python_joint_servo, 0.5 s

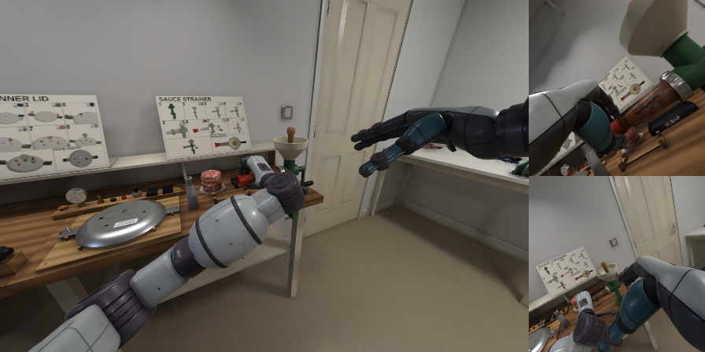R joints 76 58 3 140 67 -81 91, 606 -233 1169, 40 73 -55, 91 -38 16, 119, tips 21 -13 152, 30 130 154, 6 130 155. L joints 96 13 -58 101 -31 -102 57, 886 17 994, 64 43 -63, -59 -24 -77, 31, tips 22 -30 154, 30 -81 155, 6 -82 155. Torso joints 280. Base. Head -4 23. Camera 270 -6 1265, 92 -6 -39, -7 -100 0
right.servo_j([1.324, 1.020, 0.058, 2.442, 1.169, -1.414, 1.595])
right.gripper.move(0.119)
right.move_thumb(0.021, -0.013, 0.152)
right.move_index(0.030, 0.130, 0.154)
right.move_middle(0.006, 0.130, 0.155)
left.servo_j([1.675, 0.222, -1.016, 1.761, -0.539, -1.786, 1.001])
left.gripper.move(0.031)
left.move_thumb(0.022, -0.030, 0.154)
left.move_index(0.030, -0.081, 0.155)
left.move_middle(0.006, -0.082, 0.155)
torso.move(0.280)
base.move(0.000, 0.000, 0.000)
head.move(-0.066, 0.403)

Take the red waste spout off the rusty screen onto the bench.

left.servo_j([1.656, 0.263, -0.998, 1.814, -0.534, -1.787, 0.985])
left.gripper.move(0.016)
left.move_thumb(0.023, -0.042, 0.151)
left.move_index(0.030, -0.075, 0.153)
left.move_middle(0.006, -0.078, 0.154)
